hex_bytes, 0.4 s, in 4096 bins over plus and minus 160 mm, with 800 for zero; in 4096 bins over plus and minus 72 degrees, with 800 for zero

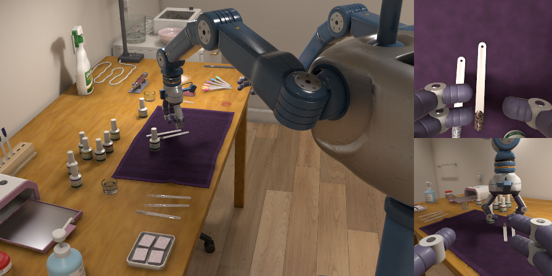R 129 661 1532, -84 0 -54, -54 0 84, 55, tips 0 -37 145, 12 36 146, -12 35 146. L -119 753 1449, 0 100 0, 41 0 -91, 26, tips 0 26 130, 12 -17 131, -12 -16 131. Camera 801, -1 49 87, 100 1 0

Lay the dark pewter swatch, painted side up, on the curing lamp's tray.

8008008008008008008F48008008008008008008008008007FF7F87FE8027F980AE0C8007A2801800800800800800800
